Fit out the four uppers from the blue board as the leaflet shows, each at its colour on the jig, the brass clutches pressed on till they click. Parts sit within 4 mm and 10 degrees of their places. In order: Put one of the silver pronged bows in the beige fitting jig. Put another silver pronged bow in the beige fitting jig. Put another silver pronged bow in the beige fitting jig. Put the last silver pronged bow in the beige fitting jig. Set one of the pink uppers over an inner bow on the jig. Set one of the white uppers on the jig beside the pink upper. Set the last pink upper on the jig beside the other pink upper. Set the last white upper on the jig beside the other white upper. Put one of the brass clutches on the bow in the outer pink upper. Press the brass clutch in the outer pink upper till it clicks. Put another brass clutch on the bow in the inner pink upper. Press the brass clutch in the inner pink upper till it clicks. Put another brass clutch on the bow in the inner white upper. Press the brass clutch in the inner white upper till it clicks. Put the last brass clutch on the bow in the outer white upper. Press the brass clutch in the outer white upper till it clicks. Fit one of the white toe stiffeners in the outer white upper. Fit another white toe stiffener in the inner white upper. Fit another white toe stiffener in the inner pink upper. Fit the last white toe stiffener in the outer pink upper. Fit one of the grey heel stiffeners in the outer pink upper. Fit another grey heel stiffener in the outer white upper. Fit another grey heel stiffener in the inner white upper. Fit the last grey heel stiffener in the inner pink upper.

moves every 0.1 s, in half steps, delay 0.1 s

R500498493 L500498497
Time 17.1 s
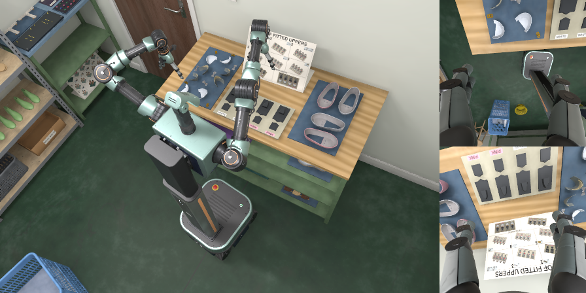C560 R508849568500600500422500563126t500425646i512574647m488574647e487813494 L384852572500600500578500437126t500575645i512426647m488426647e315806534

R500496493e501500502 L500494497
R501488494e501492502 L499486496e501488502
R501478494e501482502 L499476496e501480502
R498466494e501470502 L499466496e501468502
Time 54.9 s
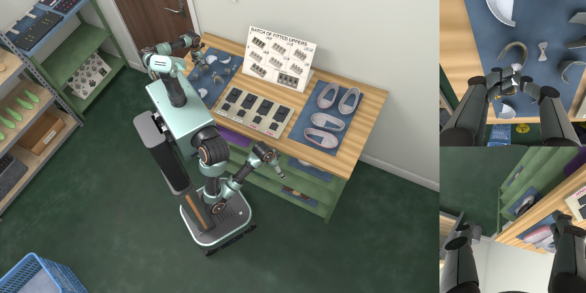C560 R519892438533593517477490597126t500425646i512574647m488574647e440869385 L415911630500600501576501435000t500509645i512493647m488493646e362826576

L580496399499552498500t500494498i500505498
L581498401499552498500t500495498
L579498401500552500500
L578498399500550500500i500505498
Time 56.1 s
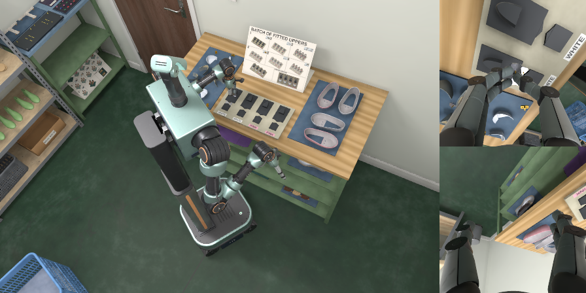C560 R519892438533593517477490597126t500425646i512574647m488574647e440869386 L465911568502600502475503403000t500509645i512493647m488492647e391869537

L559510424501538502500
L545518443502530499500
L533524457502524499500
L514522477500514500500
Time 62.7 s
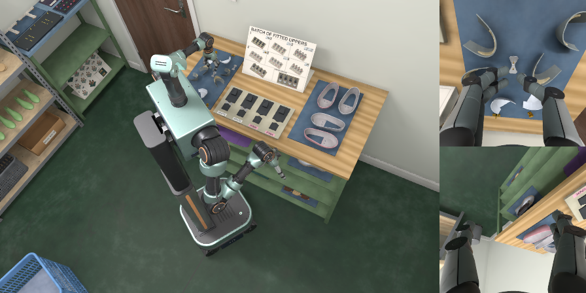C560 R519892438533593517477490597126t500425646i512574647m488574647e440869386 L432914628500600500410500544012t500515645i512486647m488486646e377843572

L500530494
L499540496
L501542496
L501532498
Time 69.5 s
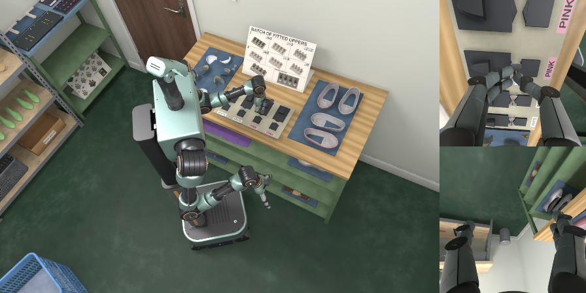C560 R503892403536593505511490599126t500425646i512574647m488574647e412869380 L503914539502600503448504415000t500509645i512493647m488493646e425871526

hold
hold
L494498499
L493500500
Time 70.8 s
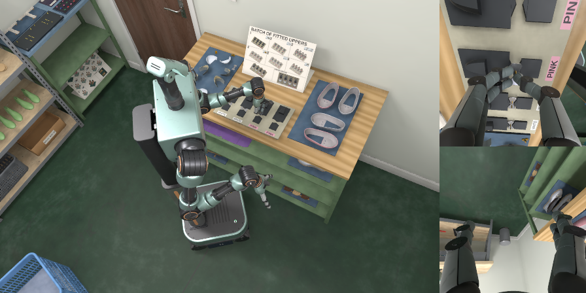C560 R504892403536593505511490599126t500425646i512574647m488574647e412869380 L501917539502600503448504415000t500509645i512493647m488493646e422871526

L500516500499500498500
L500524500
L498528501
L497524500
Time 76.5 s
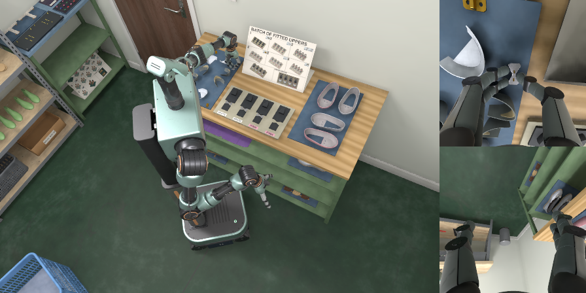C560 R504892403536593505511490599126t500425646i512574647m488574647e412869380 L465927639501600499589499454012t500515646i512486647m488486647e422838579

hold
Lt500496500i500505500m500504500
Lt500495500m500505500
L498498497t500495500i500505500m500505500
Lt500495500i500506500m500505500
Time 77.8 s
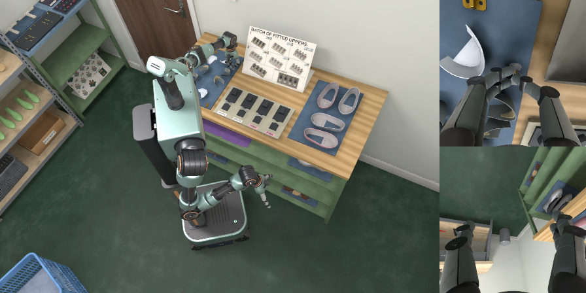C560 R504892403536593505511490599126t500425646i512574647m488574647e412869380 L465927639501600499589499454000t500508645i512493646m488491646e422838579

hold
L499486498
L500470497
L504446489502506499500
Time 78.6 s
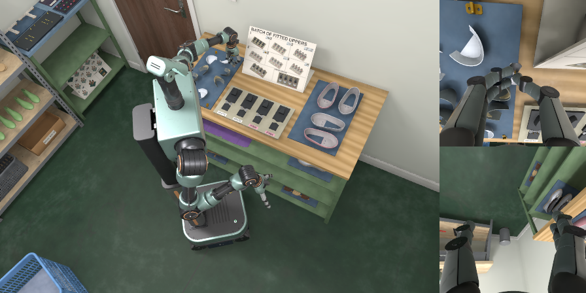C560 R503892403536593505511490599126t500425646i512574647m488574647e412869380 L468914633501600500584500446000t500508645i512493646m488491647e410832583

L559486385500546500500
L561496381500548500500t500494498i500504498m500505498
L561498381500548500500t500495498
L559498382499548498500t500496498m500504498
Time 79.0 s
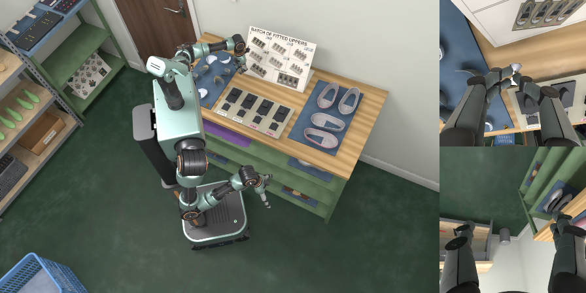C560 R504892403536593505511490599126t500425646i512574647m488574647e412869380 L480911610500600501562501422000t500508645i512493646m488491647e407836581

L558496383500548500500i500503499
L558496383500548500500
L560498379502548499500
L560498379502548499500
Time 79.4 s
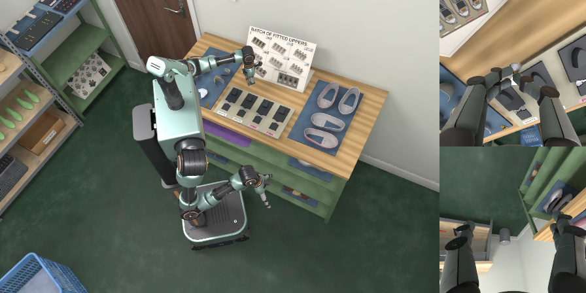C560 R503892403536593505511490599126t500425646i512574647m488574647e412869380 L493911585501600501532501405000t500508645i512493646m488491646e414851569

L558498380500548500500
L559496382500548500500
L559498382501548502500
L558498383503548500500
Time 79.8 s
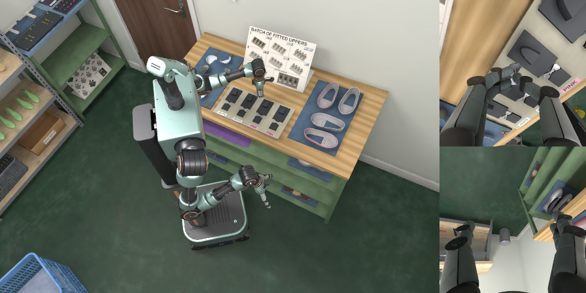C560 R504892403536593505511490599126t500425646i512574647m488574647e412869380 L506911560501600501497501400000t500508645i512493646m488491646e427864547

L556500384503546500500
L552502392502544499500
L546508407502538499500
L534516428500530500500
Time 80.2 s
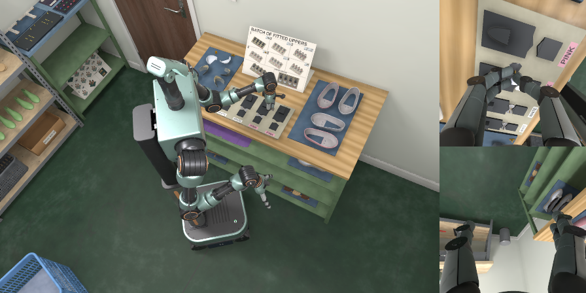C560 R504892403536593505511490599126t500425646i512574647m488574647e412869380 L518911536501600502464503407000t500508645i512493646m488491646e440868523

L525522447500522500500
L513524471500514500500
L506518488
L500510497
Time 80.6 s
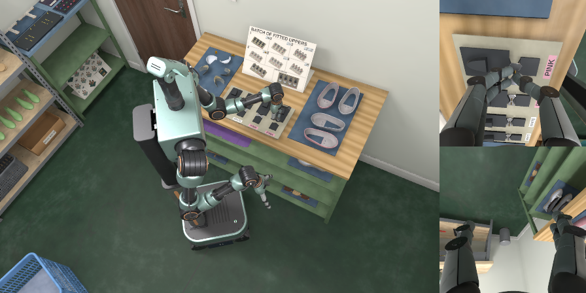C560 R504892403536593505511490599126t500425646i512574647m488574647e412869380 L524915524501600503448503415000t500508645i512493646m488491646e445866512

L498504501
hold
hold
hold
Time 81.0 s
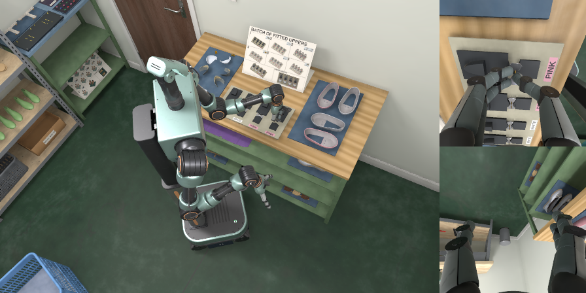C560 R504892403536593505511490599126t500425646i512574647m488574647e412869380 L524917524502600502448503415000t500508645i512493646m488491646e445866512

hold
hold
L497500502
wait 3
L498506501
L498514501502498499500
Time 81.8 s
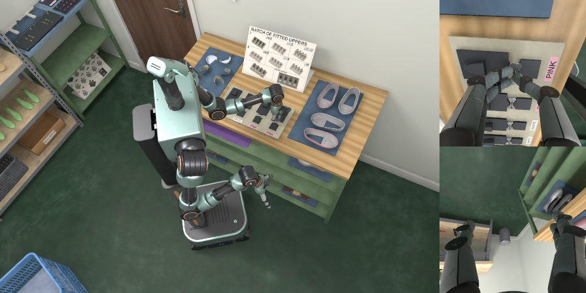C560 R504892403536593505511490599126t500425646i512574647m488574647e412869380 L524917524502600502448503415000t500508645i512493646m488491646e445866512

L498524504502496499500
L498528501
L498522501
L497514500
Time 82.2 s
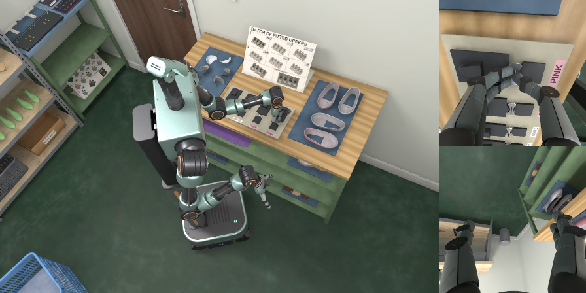C560 R504892403536593505511490599126t500425646i512574647m488574647e412869380 L524923524502600503449504414000t500508645i512493646m488491646e444867512

L498506501t500499499i500501499m500502499
Lt500503500i500497500m500498500
Lt500507501i500494500m500496500
L497498500t500507501i500493501m500495500
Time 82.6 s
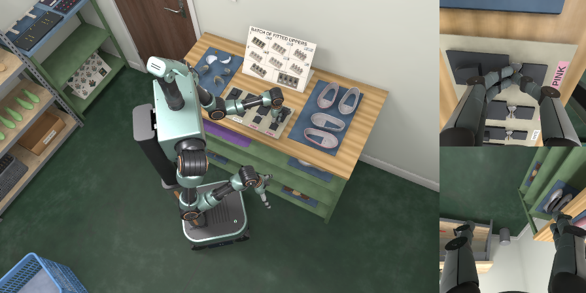C560 R504892403536593505511490599126t500425646i512574647m488574647e412869380 L524924525502600503449504414001t500509645i512492646m488491646e444867512

Li500495501
Lt500502500
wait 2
L497488500t500504500i500496500m500496500
L498476501500498500500
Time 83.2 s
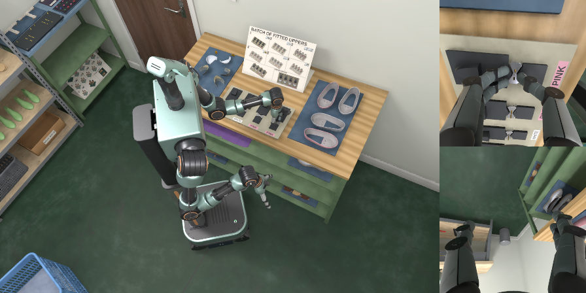C560 R504892403536593505511490599126t500425646i512574647m488574647e412869380 L524924525502600503449504414012t500515645i512486647m488486646e444867512

L494458509500490500500
L490446520500478500500
L481446539500456500500
L472454556497434500500
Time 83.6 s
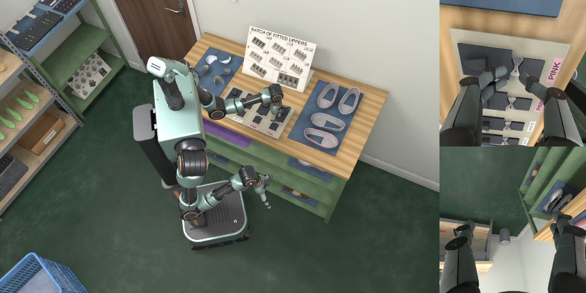C560 R504892403536593505511490599126t500425646i512574647m488574647e412869380 L523917526502600503456504410019t500519645i512482647m488482646e444867513

L465468570497420500500
L461482576497414500500
L461492578497410500500
L461496576497410500500
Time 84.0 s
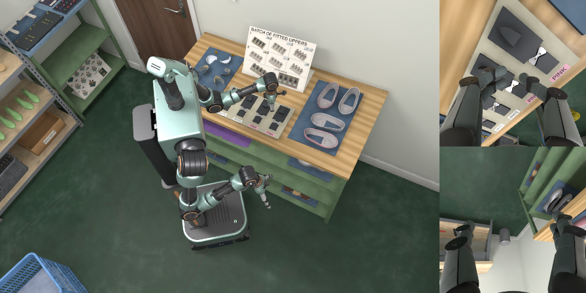C560 R504892403536593505511490599126t500425646i512574647m488574647e412869380 L517910540501600502509502400020t500519645i512482647m488482646e439867526

L461498576497410500500
L461498576499410498500
L463500574500412500500
L467500569498416501500
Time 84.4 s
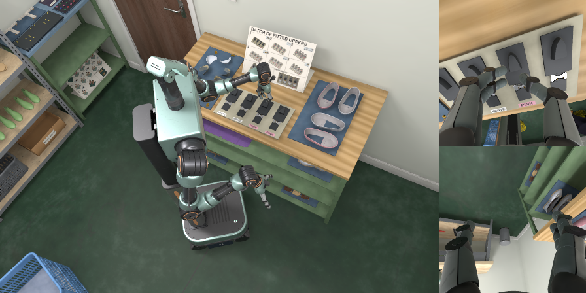C560 R504892403536593505511490599126t500425646i512574647m488574647e412869380 L509910556500600501568500427020t500519645i512482647m488482646e431865543

L469500560497424500500
L472500553500434500500
L476500542500448500500
L482502533500460500500
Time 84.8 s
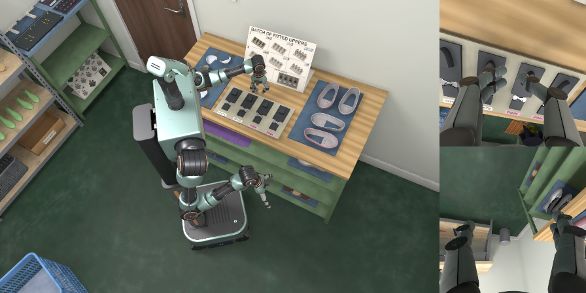C560 R503892403536593505511490599126t500425646i512574647m488574647e412869380 L503910570500600500596500473020t500519645i512482647m488482646e425860555

L488502521500474500500
L493504510500484500500
L496502505
L496498501500498500500
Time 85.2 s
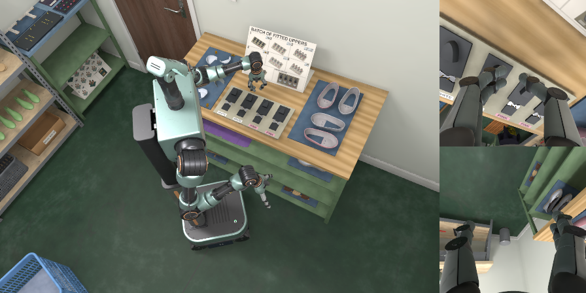C560 R503892403536593505511490599126t500425646i512574647m488574647e412869380 L500911575500600499600500495020t500519645i512482647m488482646e422858560

hold
hold
L499498498
hold
B502499499
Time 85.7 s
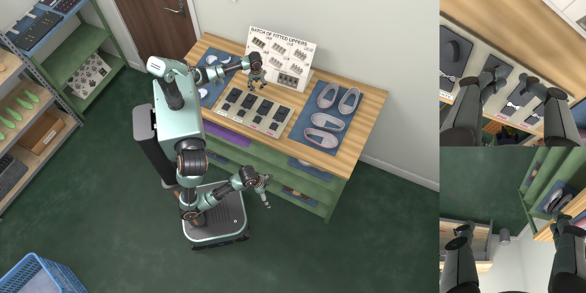C560 R503892403536593505511490599126t500425646i512574647m488574647e412869380 L500911575500600499600500496020t500519645i512482647m488482646e422857560

B508497496
B517493491
B526489486
B535485482
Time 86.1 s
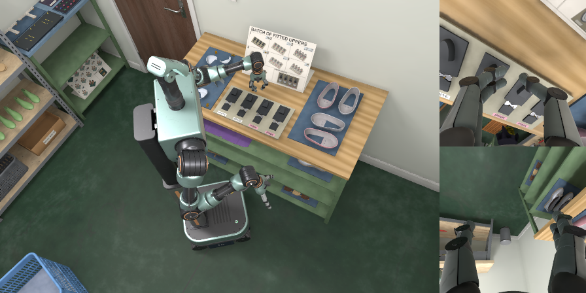C560 R505892401537593505512490599126t500425646i512574647m488574647e414869379 L504911574500600499600500495020t500519645i512482647m488482646e427857559

B543482478
B548479475
B553476471
B559473468
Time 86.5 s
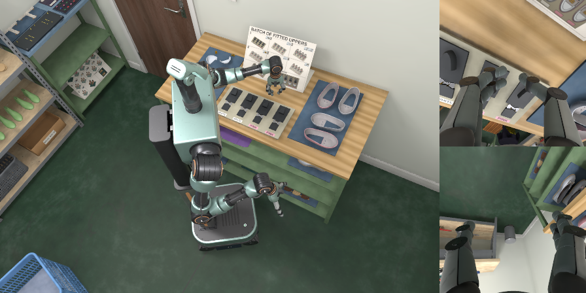C560 R521892390537593502518490598126t500425646i512574647m488574647e428869373 L530911562500600499599500489020t500519645i512482647m488482646e451858552

B561473468
B565471466
B565471465
B565471465
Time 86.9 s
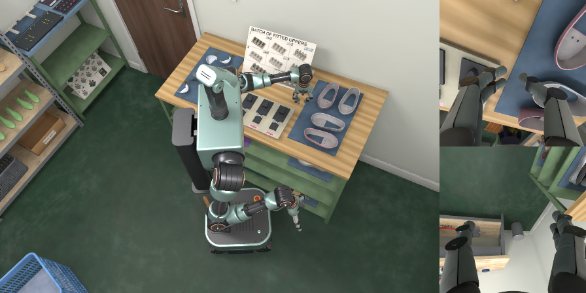C560 R541892371537593499527490596126t500425646i512574647m488574647e447869364 L567911542500600499598500479020t500519645i512482647m488482646e488857540

B562472467
B558474469
L493496499 B554476471
B549478473
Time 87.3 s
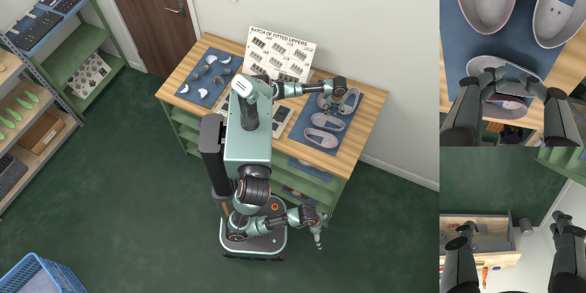C560 R561893349536593495537490592126t500425646i512574647m488574647e466869352 L604911517499600500595500469020t500519645i512482647m488482646e524857523

B544481477
B537484481
B528489485
B519492489
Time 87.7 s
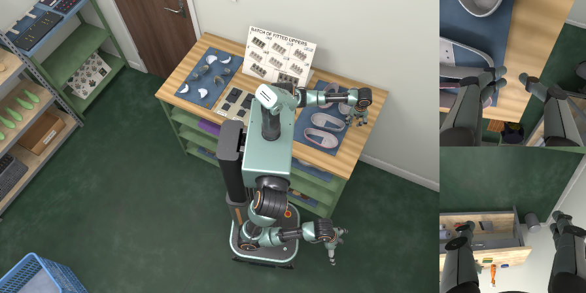C560 R573893333536593493543490590126t500425646i512574647m488574647e479869342 L627911497499600500593500463020t500519645i512482647m488482646e548857509

B510496495
hold
hold
hold
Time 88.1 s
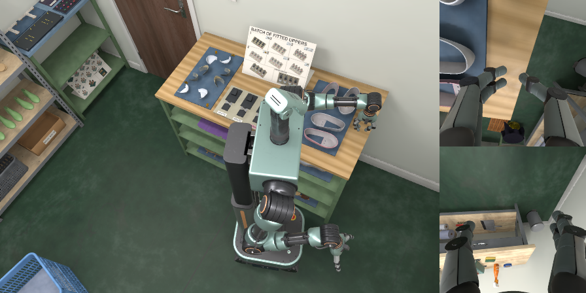C560 R576892328536593492545490589126t500425646i512574647m488574647e482869339 L634911491500600500592500461020t500519645i512482647m488482646e555857504

hold
hold
hold
hold
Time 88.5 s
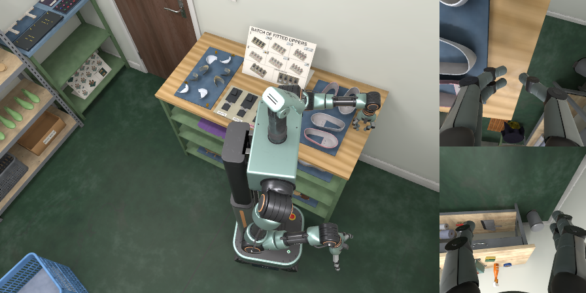C560 R576892329536593492545490589126t500425646i512574647m488574647e482869339 L634911491500600499592500461020t500519645i512482647m488482646e555858504

hold
hold
hold
L496494509
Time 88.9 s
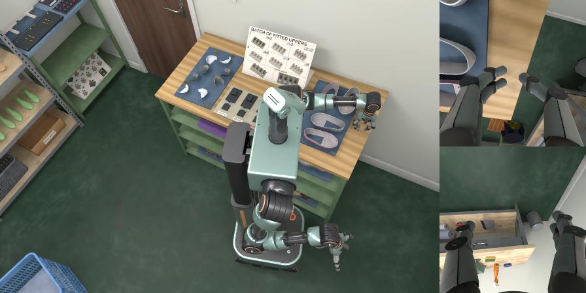C560 R576892329536593492545490589126t500425646i512574647m488574647e482869339 L634911491500600499592500461020t500519645i512482647m488482646e555857504

L493490526501500503500
L487490553502500504500
L479494580503500507500
L474496602503500507500
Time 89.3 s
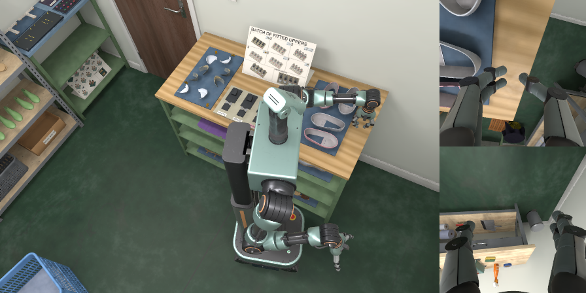C560 R576892328536593492545490589126t500425646i512574647m488574647e482869339 L632910497498600500592502461020t500519645i512482647m488482646e555855509

L472496620505500508500
L471496625505500508500
L469498628503500509500
L470498623503498509500
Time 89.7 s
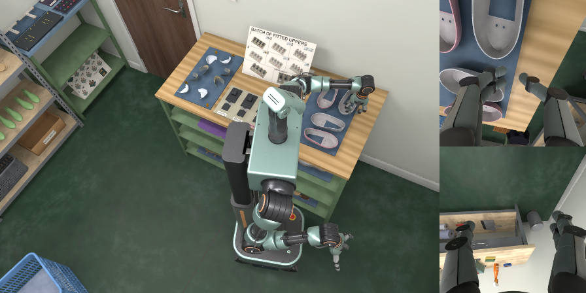C560 R576892329536593492545490589126t500425646i512574647m488574647e482869339 L627910521492600503592508461020t500519645i512482647m488482646e552843522

L470496626506498509500
L472496620506500509500
L472498608505500508500
L476500592505500508500
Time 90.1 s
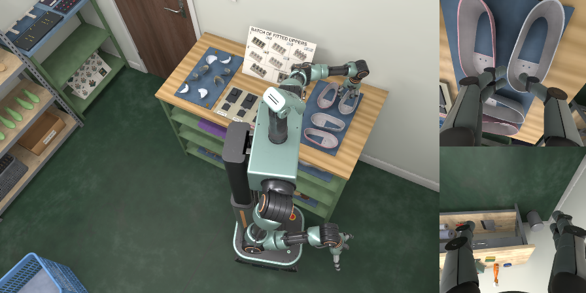C560 R576892329536593492545490589126t500425646i512574647m488574647e483869339 L621910548485599505591516462020t500519645i512482647m488482646e553835528

L481502569504500505500
L488504545
L491504528503500502500
L495502511
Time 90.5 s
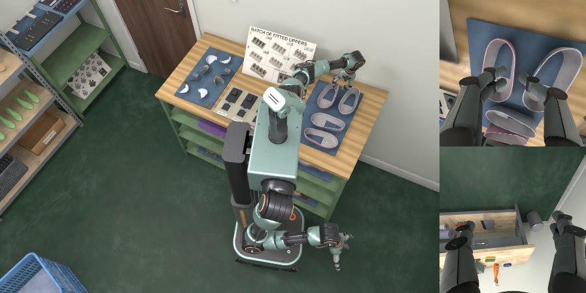C560 R576892329536593492545490589126t500425646i512574647m488574647e482869339 L617911564482598507591520463020t500519645i512482647m488482646e558833527

L496500502
hold
hold
hold
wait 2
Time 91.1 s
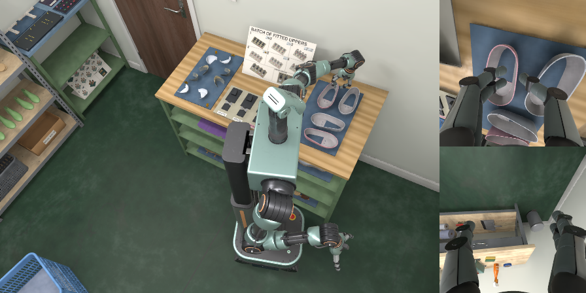C560 R576892329536593492545490589126t500425646i512574647m488574647e482869339 L617911566481598508590521463020t500519645i512482647m488482646e559834527

L498496496
hold
L498496496
hold
L497496498
hold
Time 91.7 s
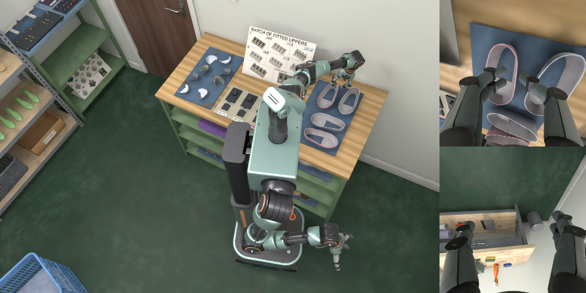C560 R576892329536593492545490589126t500425646i512574647m488574647e482869339 L617911565481598508590521463020t500519645i512482647m488482646e559834527

L499500497
L501508496500502500500
L501520496
L499532497
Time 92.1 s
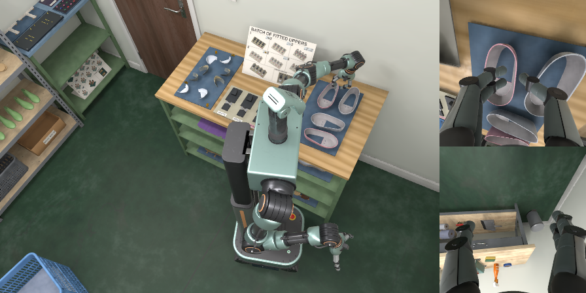C560 R576892329536593492545490589126t500425646i512574647m488574647e482869339 L617913565481598508590521462020t500519645i512482647m488482646e559834526

L498536499
L496530499
L496522499
L493516500501500498500
